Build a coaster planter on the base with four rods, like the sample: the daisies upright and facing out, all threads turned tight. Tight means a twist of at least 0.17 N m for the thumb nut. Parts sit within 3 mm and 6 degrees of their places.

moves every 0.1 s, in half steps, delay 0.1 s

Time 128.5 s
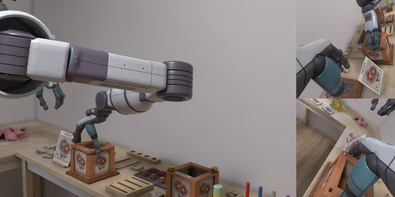C511 R438632650498600500429499570119t521482649i530637650m506636651e524544548 L386598704517599499402517507036t522470653i534414655m509414654e253548657

hold
R500504500503500498500
R497510500505500496500
hold
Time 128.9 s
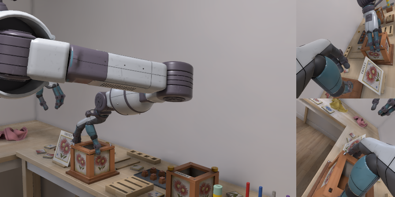C511 R438633650500600502429498570119t521482649i530637650m506636651e524544548 L386598704517599499402517507036t522470653i534414655m509414654e253548656

R500502500
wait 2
Rt500509502i499491503m500495501
Rt500503501i500497501m500498500
Rt500499500i500501500m500501500
Rt500499499m500501499
Rt500499499i500500499m500501499
Rt500499499i500500499m500501499
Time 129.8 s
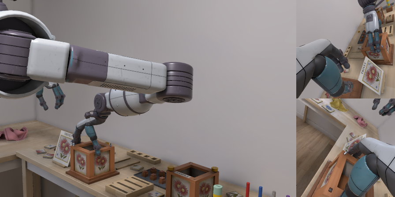C511 R437634650500600502429498570119t521480648i530639649m506638650e524545548 L386598704517599499402517507036t522470653i534414655m509414654e253548657

Rt499497498i500503498m500503498
Rt500493496i500507495m500506496
Rt498493496i500505496
Ri500503498
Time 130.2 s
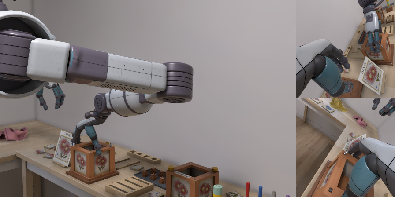C511 R437634650500600503429498570119t521475645i530643646m506642647e524545548 L386598704517599499402517507036t522470653i534414655m509414654e253548657

R500496500t500498499
R500476500e502478503
R500454500t502500500i500499500
R500442500
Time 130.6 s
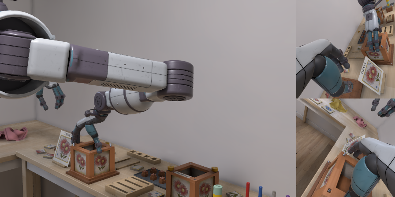C511 R438630651500600503429498570119t521472644i530644645m506644646e524544548 L386598704517599499402517507036t522470653i534414655m509414654e253548657

R499448498
R500466500
hold
hold
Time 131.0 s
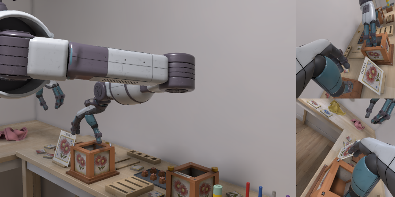C511 R437621650500600503429498570119t522472643i530644645m506644646e525537547 L386598704517599499402517507036t522470653i534414655m509414654e253548656

hold
hold
Rt500501501i501498502m500499501
Rt500505504i502494505m501496503
Rt502510507i503489508m502491506
